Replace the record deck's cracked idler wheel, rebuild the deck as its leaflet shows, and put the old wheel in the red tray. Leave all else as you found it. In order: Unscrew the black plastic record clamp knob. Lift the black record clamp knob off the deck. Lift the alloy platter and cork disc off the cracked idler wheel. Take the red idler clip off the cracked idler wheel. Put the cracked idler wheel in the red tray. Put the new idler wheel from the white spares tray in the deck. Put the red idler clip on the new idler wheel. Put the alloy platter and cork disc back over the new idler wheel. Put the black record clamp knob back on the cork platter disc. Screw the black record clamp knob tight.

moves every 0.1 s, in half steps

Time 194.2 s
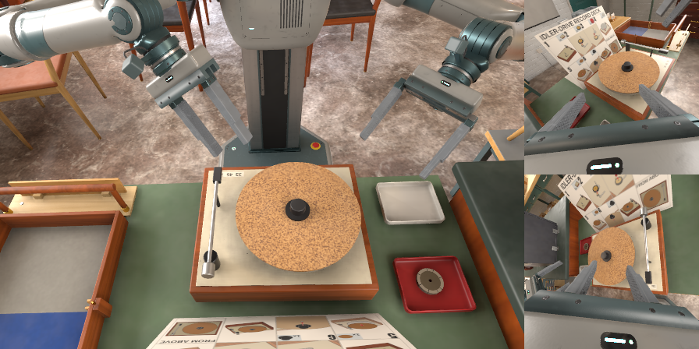C554 R479620354554574460424563514069e368592407 L558632356439557445433500574128e659623445

R469484518487488490500
R483490510
R492496506498496497500
R496498505499498498500
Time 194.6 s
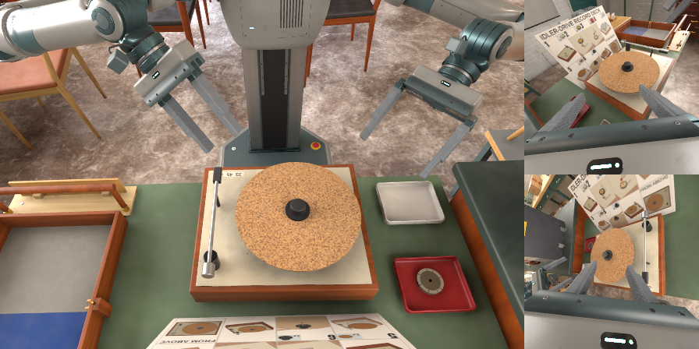C554 R476619355558571460425566509069e362593414 L558633356439557445433500574128e659623445

R498498504
hold
hold
hold
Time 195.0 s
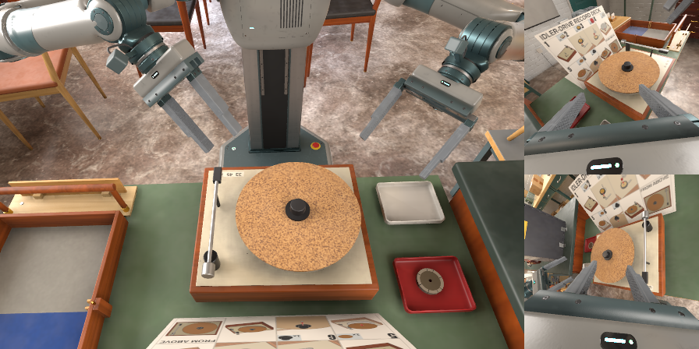C554 R476618356558571460426566508069e361594414 L558633356439557445433500574128e659623445

hold
hold
hold
hold
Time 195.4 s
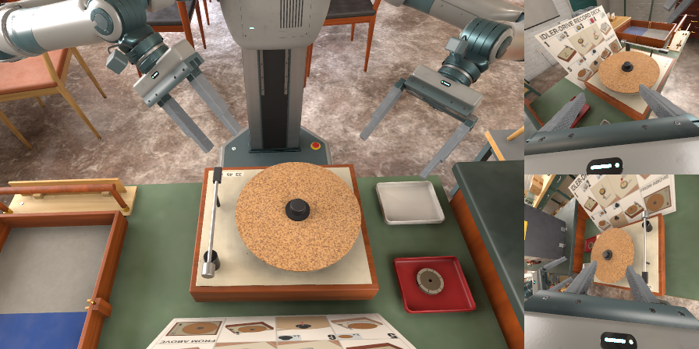C554 R476618356558571460426566508069e361594414 L558633356440557445433500574128e659623445

done
